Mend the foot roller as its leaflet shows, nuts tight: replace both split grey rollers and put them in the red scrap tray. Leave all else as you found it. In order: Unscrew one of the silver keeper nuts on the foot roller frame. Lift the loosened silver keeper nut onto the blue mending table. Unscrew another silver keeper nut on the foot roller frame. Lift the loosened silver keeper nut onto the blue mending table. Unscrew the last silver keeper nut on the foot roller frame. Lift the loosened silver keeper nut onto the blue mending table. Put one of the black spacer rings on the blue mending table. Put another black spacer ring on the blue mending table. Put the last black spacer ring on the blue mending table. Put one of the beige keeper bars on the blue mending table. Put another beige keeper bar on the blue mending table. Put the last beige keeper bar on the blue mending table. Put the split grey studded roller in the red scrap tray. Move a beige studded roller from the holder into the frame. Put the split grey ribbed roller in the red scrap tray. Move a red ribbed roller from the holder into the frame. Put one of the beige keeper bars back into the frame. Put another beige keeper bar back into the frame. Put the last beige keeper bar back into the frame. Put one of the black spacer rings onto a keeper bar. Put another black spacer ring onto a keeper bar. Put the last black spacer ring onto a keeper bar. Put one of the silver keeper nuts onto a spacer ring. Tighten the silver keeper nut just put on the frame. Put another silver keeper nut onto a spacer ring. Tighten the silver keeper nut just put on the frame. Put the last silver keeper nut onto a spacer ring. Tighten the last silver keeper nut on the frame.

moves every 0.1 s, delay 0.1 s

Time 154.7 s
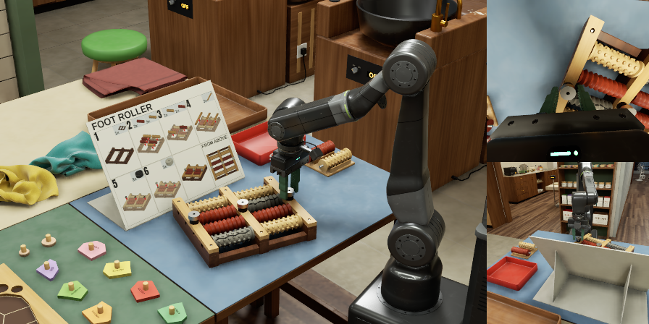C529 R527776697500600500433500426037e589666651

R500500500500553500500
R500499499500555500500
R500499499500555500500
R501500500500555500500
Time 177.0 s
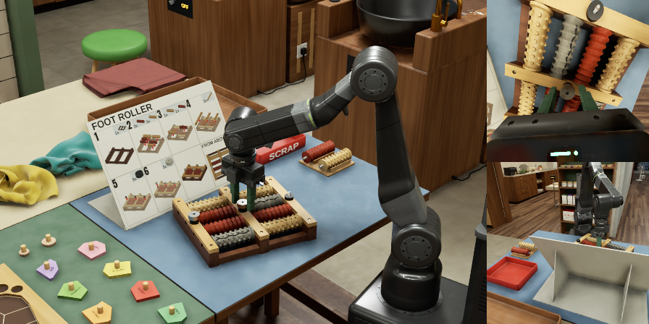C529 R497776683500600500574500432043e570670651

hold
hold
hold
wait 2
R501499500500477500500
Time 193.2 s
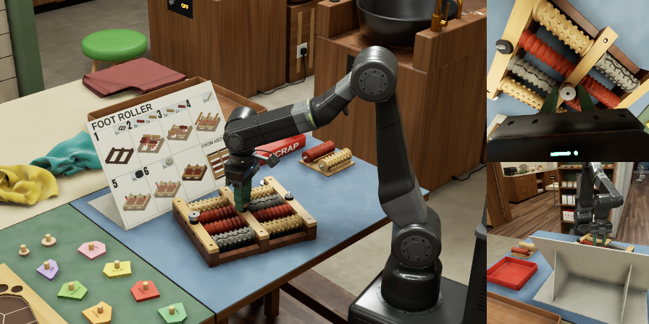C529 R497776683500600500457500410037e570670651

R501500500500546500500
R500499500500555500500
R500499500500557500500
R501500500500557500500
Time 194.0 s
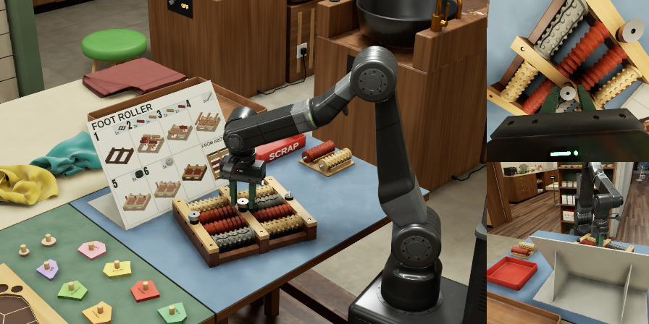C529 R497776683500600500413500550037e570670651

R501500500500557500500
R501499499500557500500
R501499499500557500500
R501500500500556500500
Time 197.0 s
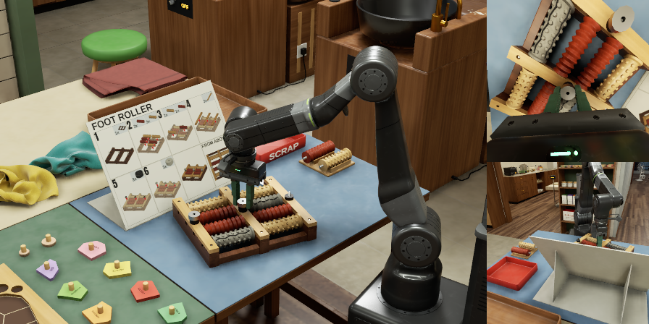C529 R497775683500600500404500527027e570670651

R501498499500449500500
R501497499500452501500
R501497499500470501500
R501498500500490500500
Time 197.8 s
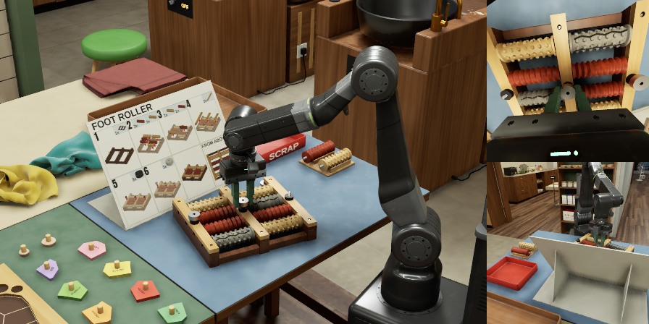C529 R497773683500600500408500462027e571670651

R504483479500518500500
R507489460500534500500
R508496449500544500500
R509500446500548500500
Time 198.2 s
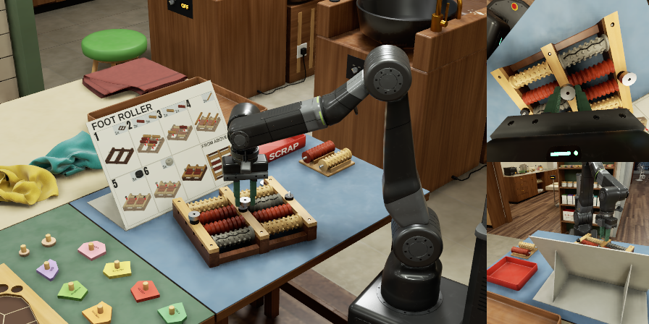C529 R499769668500600501400500506027e579668646

R509504446499549500500
R509507446499550500500
R508513448499549500500
R507522453499545500500
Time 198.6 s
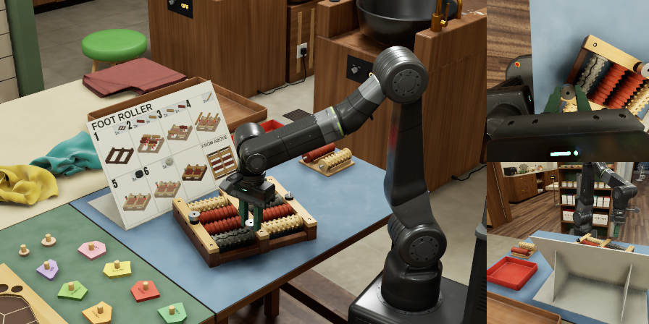C529 R503772644500600501432499573027e583667641

R505529465499535500500
R503530484499517500500
R501530497
R501529501
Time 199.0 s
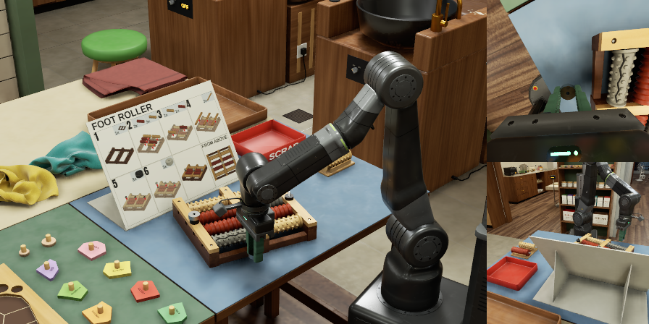C529 R504785635500600500458500591027e576669638

R501525501
R501515500
R500506500500500501513
R501502501
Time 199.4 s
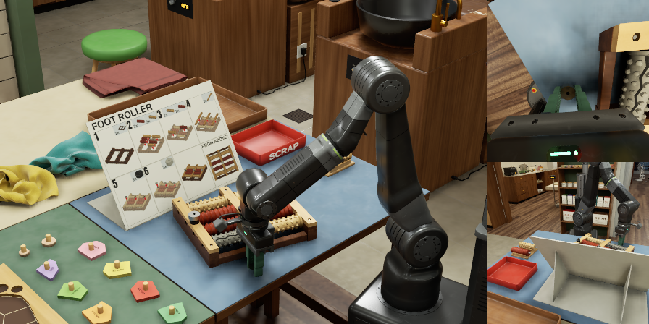C529 R504793635500600500458500591027e571670636

R501501501
hold
hold
hold
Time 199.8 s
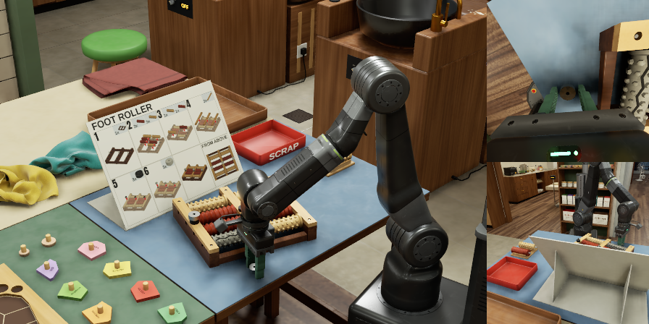C529 R504793635500600500458500591040e571670636

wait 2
R500489500
R500477500500501500500
R501467501
R499462502500502500503
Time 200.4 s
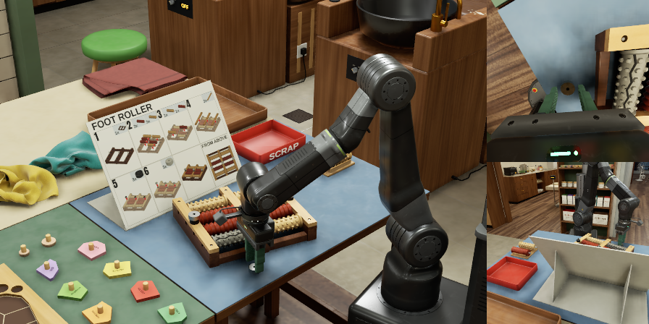C529 R504784635500600500458500591040e577668638

R493466507500515500500
R486474513500530499500
R480483518500543499500
R476488522500553500500
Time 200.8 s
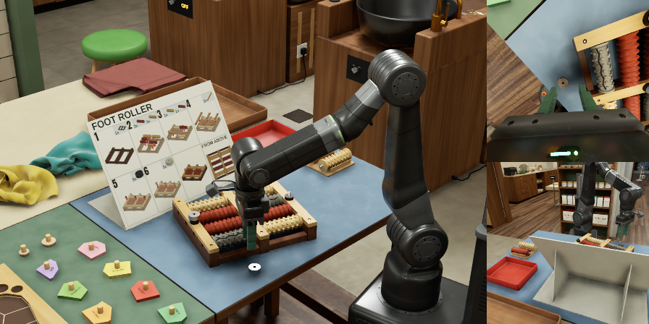C529 R498772640500600500499500600043e578668640

R474491524500557500500
R474494524500557500500
R475496524500557500500
R474496524500557501500
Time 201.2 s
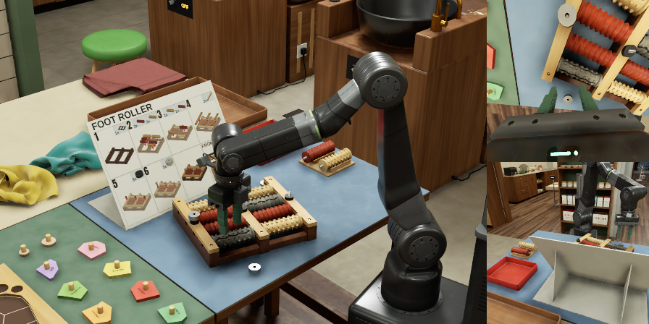C529 R486769650500600500576500564043e569670642

R474497524500557501500
R474499523500557500500
R475500524500557500500
R475501524501556500500
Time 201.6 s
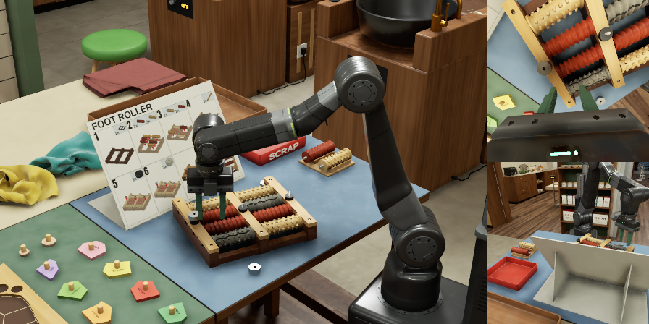C529 R474769661500600499598500482043e558674645

R477502522501548500500
R480504518500537501500
R489503510500520501500
R498501503500506500500
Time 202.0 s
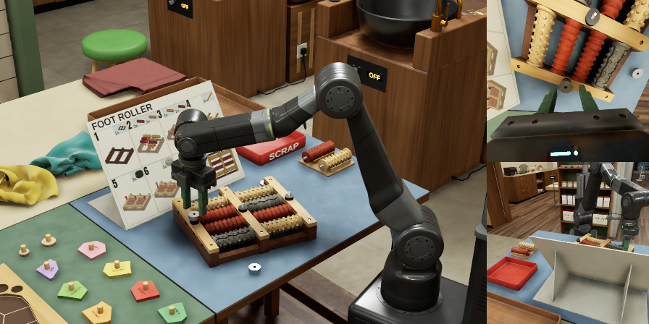C529 R466770669500600500574500433043e550679648

hold
hold
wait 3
R502498500
hold
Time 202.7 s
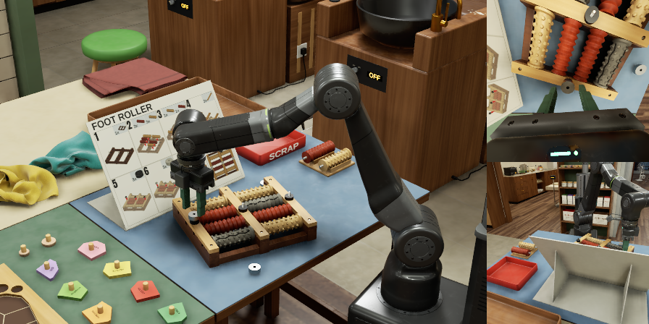C529 R466770668500600500574500432043e550679648

hold
hold
R501507500
R502515500
R501514500
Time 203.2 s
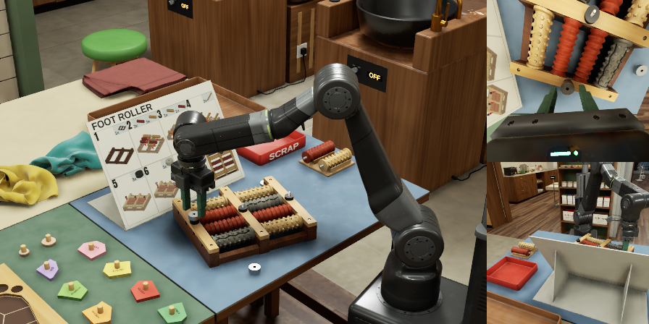C529 R466774668500600500574500432043e549679648

R501508500500500501474
R501503500
R502500500
hold
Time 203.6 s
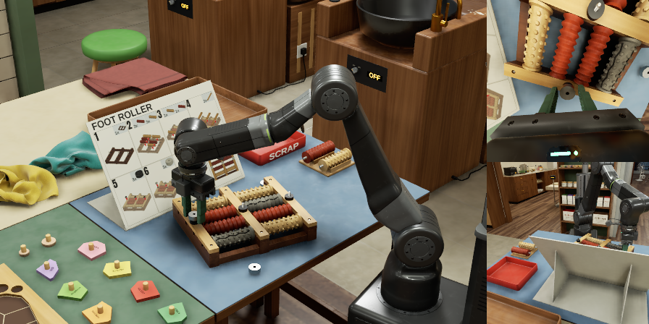C529 R466776668499600500574500432027e548680648

hold
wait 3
R502499500500476500500
R502499500500452500500
R502499500501445500500
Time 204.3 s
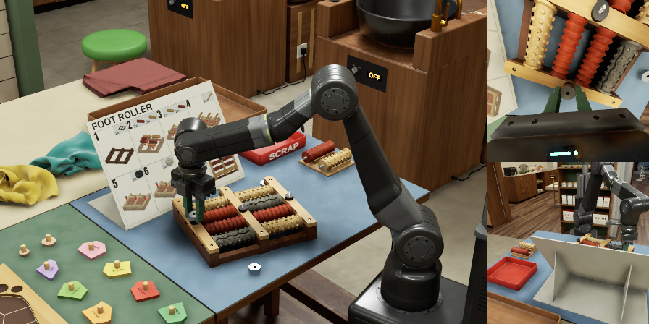C529 R466776668499600500588500453027e548680648

R502499500501444500500
R502499500501443500500
R502499500501443500500
R502499500501443500500
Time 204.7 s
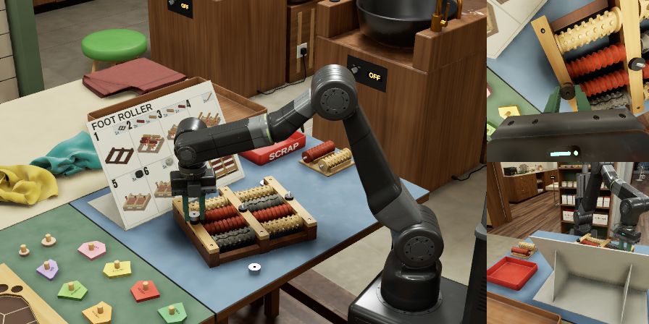C529 R466776668500600500594500535027e548680648

R501499500501443500500
R501499500500443500500
R501499500500444500500
R501499500500444500500
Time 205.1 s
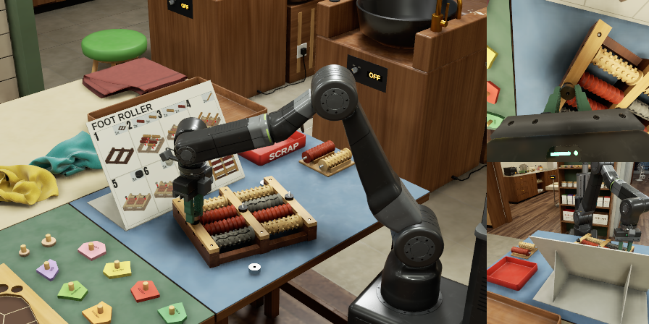C529 R466776668500600500543500590027e548680648

R501499500500444500500
R501499500500444501500
R501499500500444501500
R501499500500444501500
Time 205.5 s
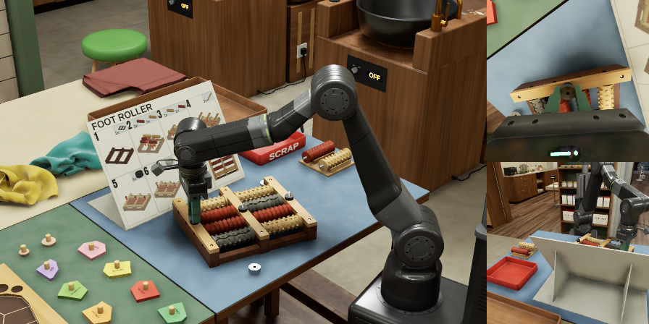C529 R466776669500600500450500587027e548680648

R501499500500444501500
R501499500500443501500
R501499500500443501500
R502499500500444501500
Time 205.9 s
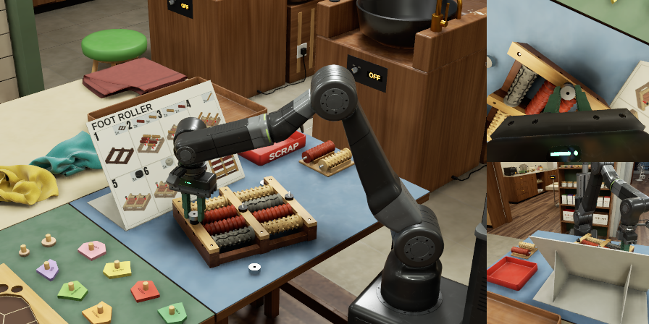C529 R466776669500600500402500518027e548680648

R502499500500444501500
R502499500500444501500
R502499500500444501500
R502499500500444501500
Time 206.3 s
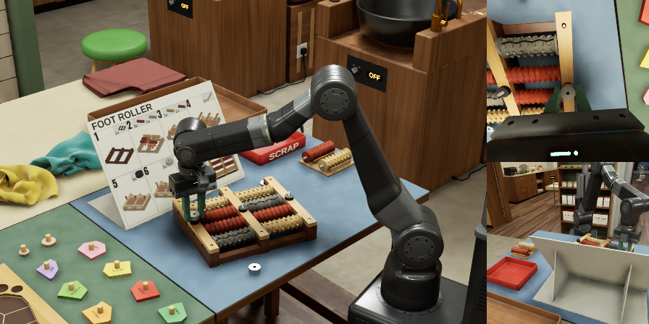C529 R466776669500600500422500437027e548680648

R502499500500448500510
R502499500500468500500
hold
R501499500
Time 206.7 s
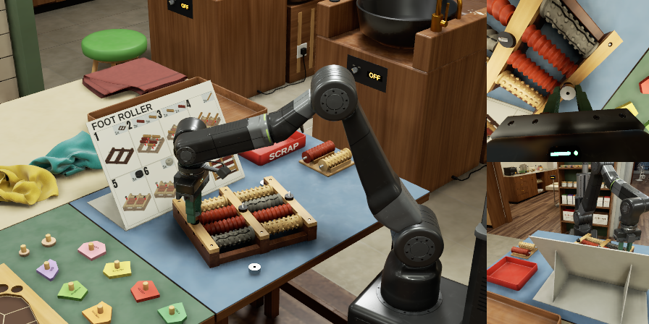C529 R466776668500600500472500404037e548680648

R501500500500504500500
R501499500500523500500
R501499500500544501500
R501499500500553501500
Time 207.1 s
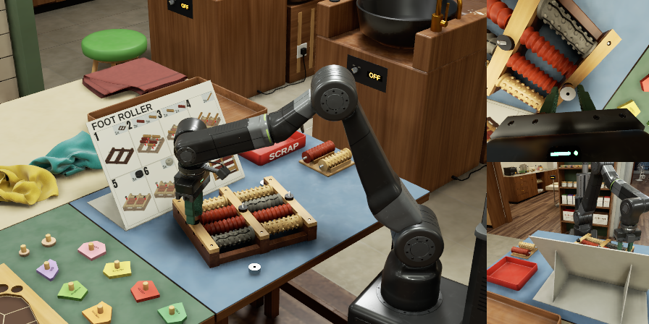C529 R466776668500600500449500414037e548680648

R501499500499555500500
R501499500499555500500
R502499500500555500500
R502499500500555500500
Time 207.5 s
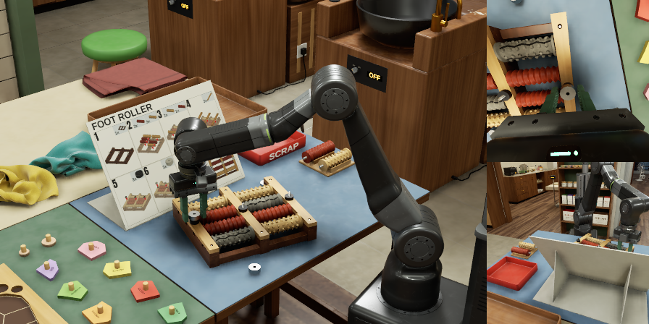C529 R466776668500600500402500480037e548680648

R501499500500555500500
R501499501500555500500
R501499500500555500500
R501499500500555500500
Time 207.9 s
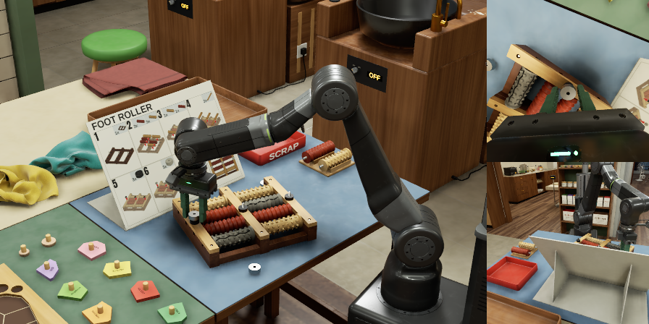C529 R466776669500600500420500561037e548680648

R501499500500555500500
R501499500499555500500
R501499500499555500500
R502499500500555500500
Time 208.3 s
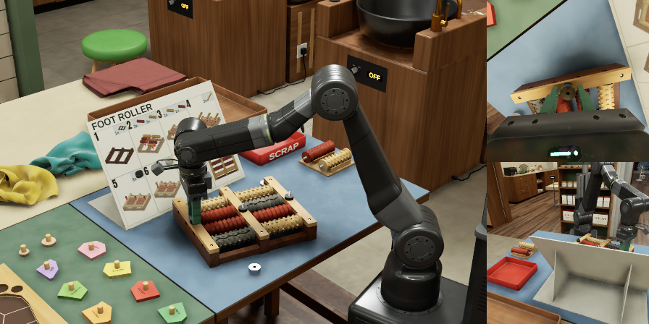C529 R466776668500600500493500600037e548680648

R502499500500554500500
R501499500500554500500
R501499500500555500500
R501499500500555500500
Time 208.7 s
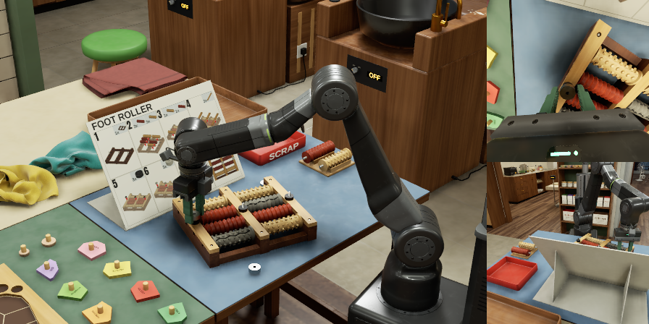C529 R466776669500600500569500572037e548680648

R501499500500555500500
R501500500500555500500
R501499500500555501500
R502499500500555501500
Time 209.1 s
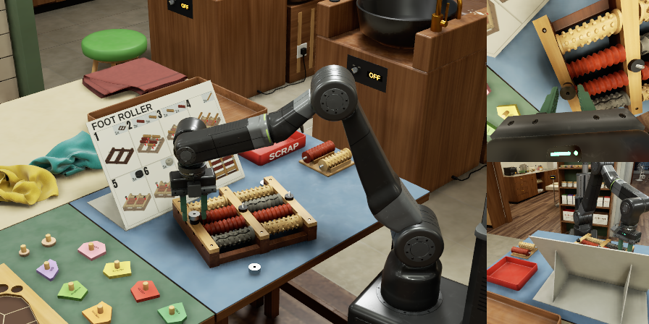C529 R466776668500600500600500496037e548680648

R502499500500555500500
R501499500499555500500
R501499500500551500480
R501499501500531500500
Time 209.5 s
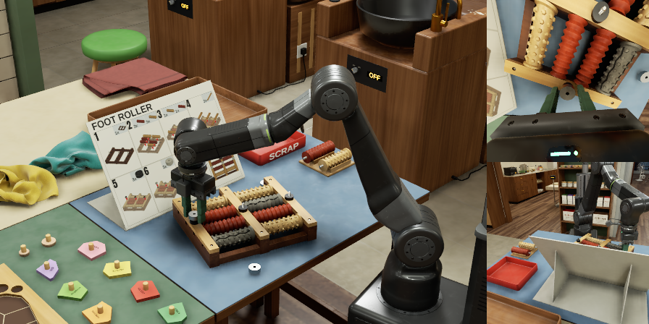C529 R466776668500600500563500423037e548680648

R501499500500511501500
hold
hold
hold
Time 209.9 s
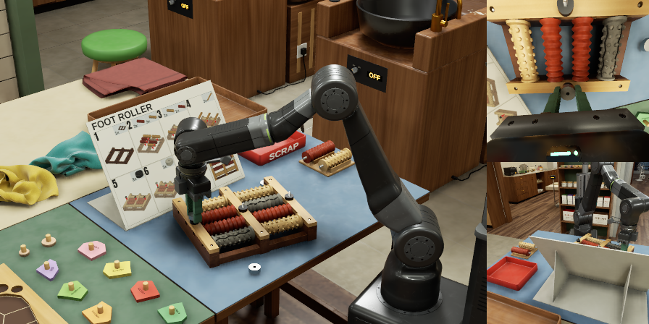C529 R466776669500600500548500412027e548680648

R501499500500476500500
R501499500500452500500
R501499500500445500500
R501499500500445500500
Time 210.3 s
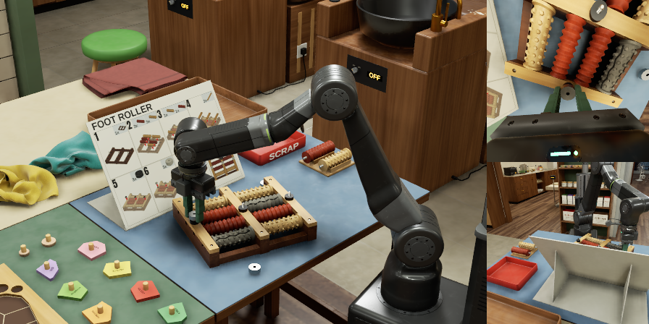C529 R466776669500600500588500452027e548680648

R501499500500445500500
R502499500500445501500
R502499500500445501500
R502499500500445501500
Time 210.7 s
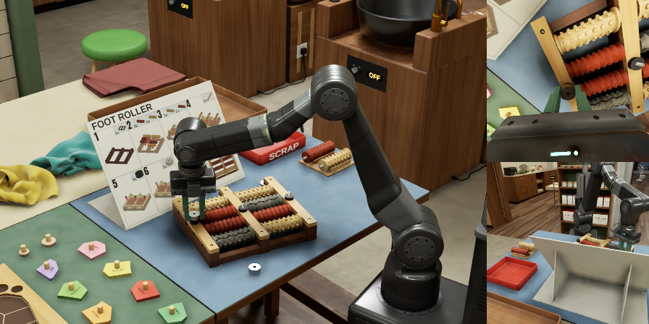C529 R466776669500600500594500534027e548680648

R502499500500445501500
R502499500500445501500
R502499500500445501500
R502499500500445500500
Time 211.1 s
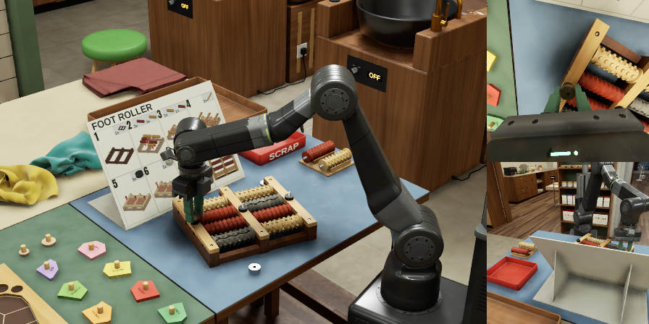C529 R466776669500600500537500593027e548680648

R502499500500445500500
R502499500500445500500
R502499500500445500500
R502499500500445500500
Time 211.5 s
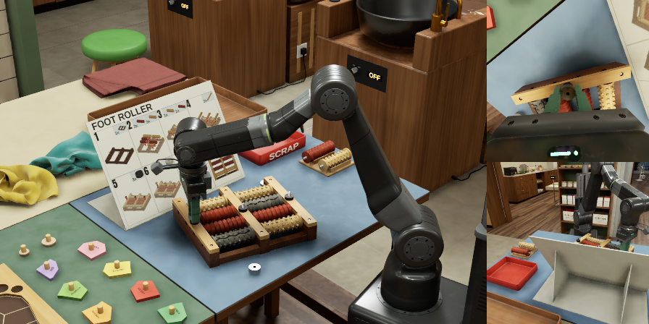C529 R466776668500600500465500594027e548680648

R502499500500445500500
R502499500500445500500
R502499500500445500500
R502499500500445500500
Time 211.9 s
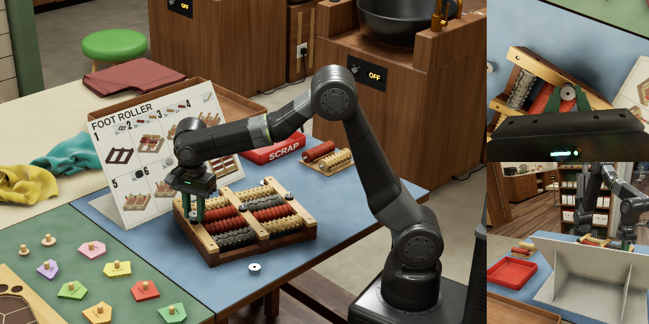C529 R466776668500600500403500526027e548680648

R502499500500445500500
R502499500500445500500
R502499500500445500500
R502499500500445500500
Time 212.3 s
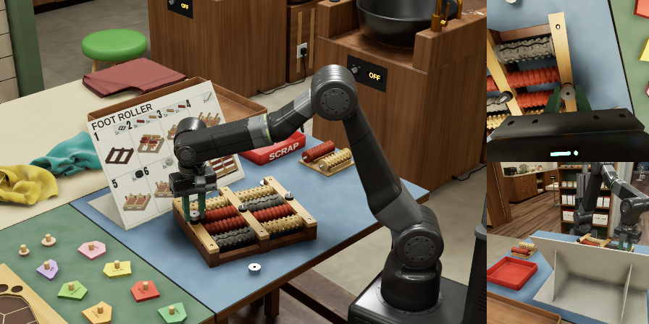C529 R466776668500600500417500445027e548680648

R501499500500445500500
R501499500500449500510
R501499500500469500500
R501499500500490500500
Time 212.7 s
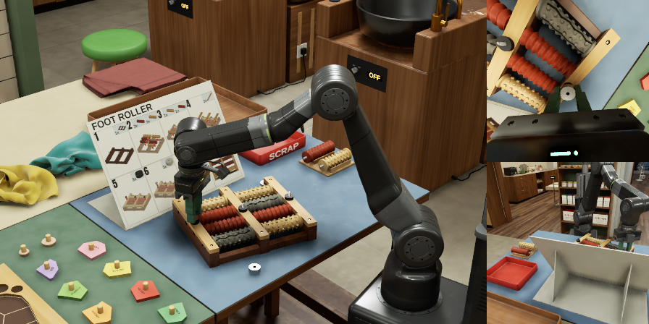C529 R466776668500600500471500404027e548680648

hold
hold
hold
R502499500500504500500
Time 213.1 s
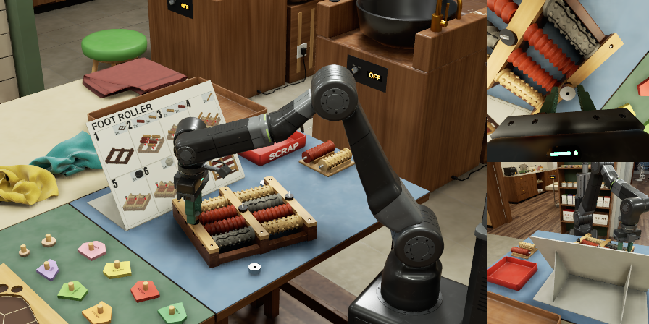C529 R466776668500600500472500404037e548680648

R502499500500523500500
R501499500500544501500
R501499500500553501500
R501499500500555500500
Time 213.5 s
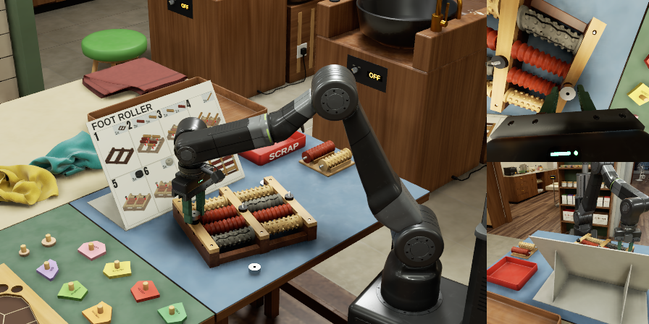C529 R466776668500600500425500434037e548680648

R501499500500555500500
R501499500500555500500
R502499500499555500500
R502499501499555500500
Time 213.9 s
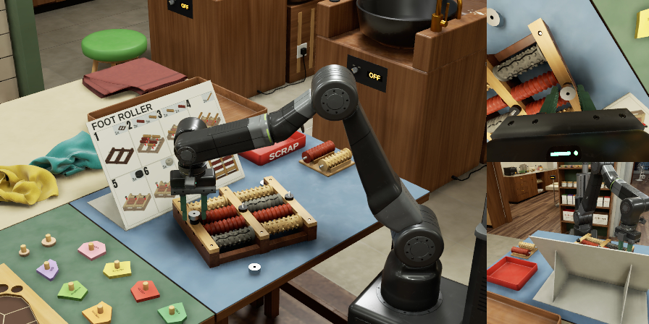C529 R466776668500600500401500512037e548680648

R501499501500555500500
R501499500500555500500
R501499499500555500500
R501499500500555500500
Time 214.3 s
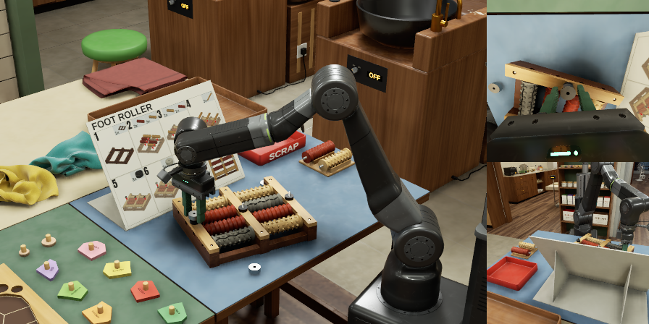C529 R466776669500600500435500576037e548680648

R501499500500554500500
R501499500500555500500
R501499500500555500500
R502499500500555500500
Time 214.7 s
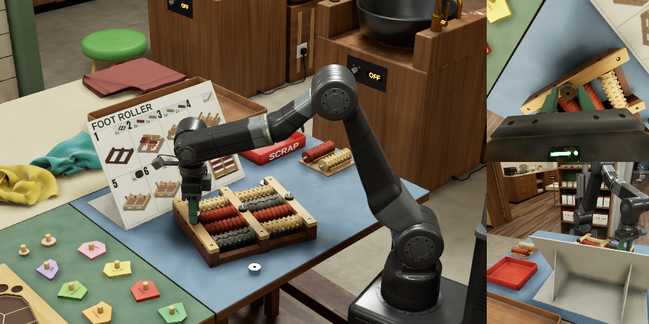C529 R466776668500600500524500597037e548680648

R502499500499555500500
R501499500499555500500
R501499501500555500500
R501500500500555500500
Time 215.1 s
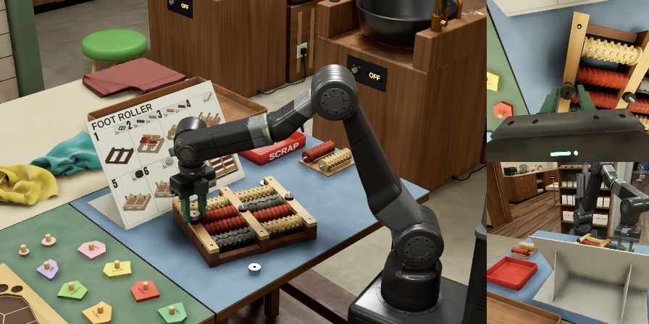C529 R466776669500600500589500546037e548680648

R501499500500555500500
R501499500500555500500
R501499500500554501500
R502499500500554501500
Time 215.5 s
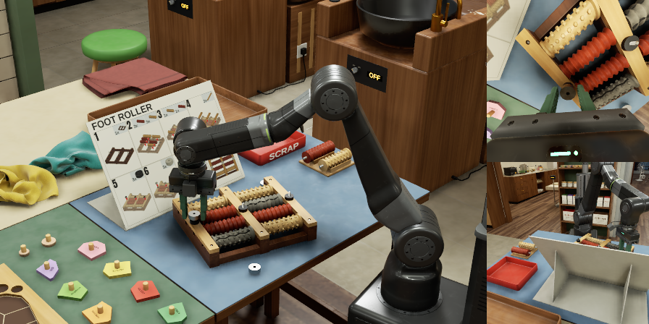C529 R466776669500600500594500465037e548680648

R502499500500555500500
R501499500500552500480
R501499500500532500500
hold
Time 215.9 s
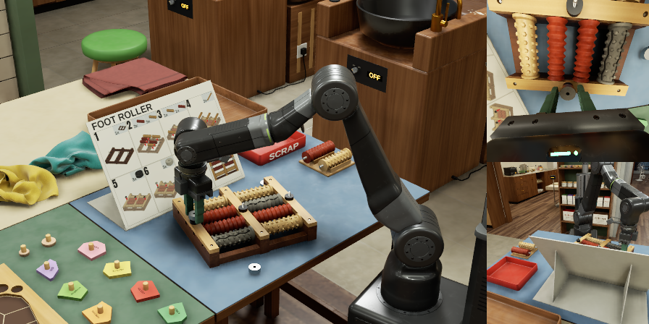C529 R466776668500600500549500413036e548680648

R501499500500501500500
hold
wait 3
R501499500500477500500
R501499500500453500500
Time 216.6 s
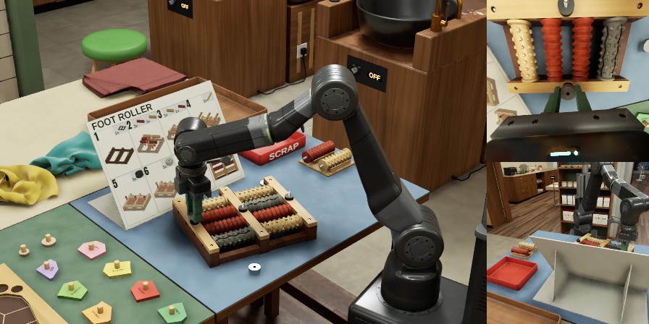C529 R466776669500600500560500420027e548680648

R501499500500445500500
R501499500500445500500
R501499500500445500500
R501499500500445500500
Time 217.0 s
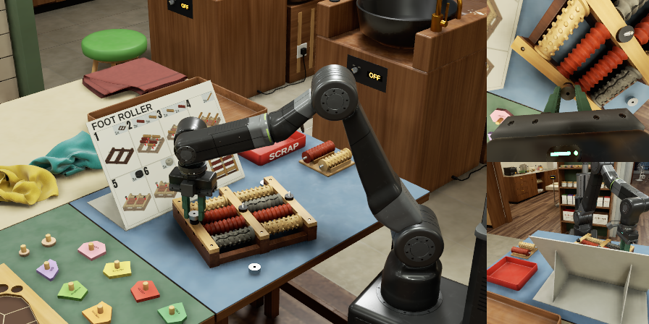C529 R466776669500600500598500482027e548680648

R502499500500445500500
R502499500500445500500
R502499500500445500500
R502499500500445500500
